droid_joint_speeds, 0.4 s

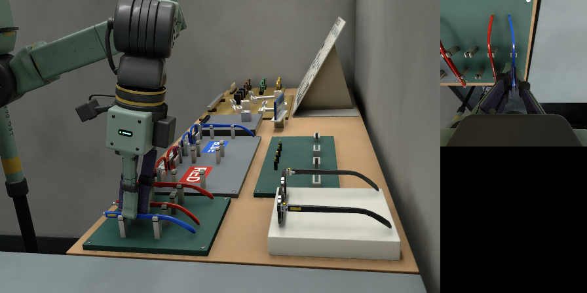R joints -14 106 91 90 -117 -92 -76, 643 -291 860, -21 0 -98, 0 -100 0, 3. Torso joints 582. Camera 903 -825 1119, -22 93 -30, 98 21 -7

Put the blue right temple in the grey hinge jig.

[-0.02, 0.13, -0.08, -0.06, -0.13, -0.10, 0.03, 1.00, 0.000]
